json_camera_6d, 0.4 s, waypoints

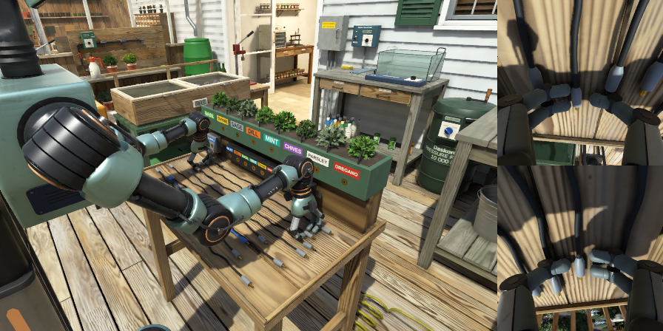R 187 221 917, 19 92 35, 78 -35 51, 24, tips 0 -21 129, 12 20 130, -12 20 130. L -222 -3 1360, -5 78 63, -78 36 -51, 24, tips 0 21 130, 12 -20 131, -12 -19 130. Base. Camera 629, -3 -88 -47
{"right": {"position": [0.187, 0.221, 0.917], "rotation": [-0.593, -0.174, 0.786, 0.782, -0.354, 0.512], "gripper": 0.024, "thumb": [0.000, -0.021, 0.129], "index": [0.012, 0.020, 0.130], "middle": [-0.012, 0.020, 0.130]}, "left": {"position": [-0.222, -0.003, 1.360], "rotation": [0.624, 0.515, -0.587, -0.779, 0.359, -0.514], "gripper": 0.024, "thumb": [0.000, 0.021, 0.130], "index": [0.012, -0.020, 0.131], "middle": [-0.012, -0.019, 0.130]}, "base": [0.000, 0.000, 0.000]}

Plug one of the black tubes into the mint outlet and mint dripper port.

{"right": {"position": [0.187, 0.222, 0.918], "rotation": [-0.593, -0.175, 0.786, 0.782, -0.358, 0.510], "gripper": 0.024, "thumb": [0.000, -0.021, 0.130], "index": [0.012, 0.020, 0.131], "middle": [-0.012, 0.020, 0.131]}, "left": {"position": [-0.218, 0.002, 1.361], "rotation": [0.626, 0.515, -0.586, -0.778, 0.361, -0.514], "gripper": 0.023, "thumb": [0.000, 0.021, 0.129], "index": [0.012, -0.020, 0.131], "middle": [-0.012, -0.020, 0.130]}, "base": [0.000, 0.000, 0.000]}
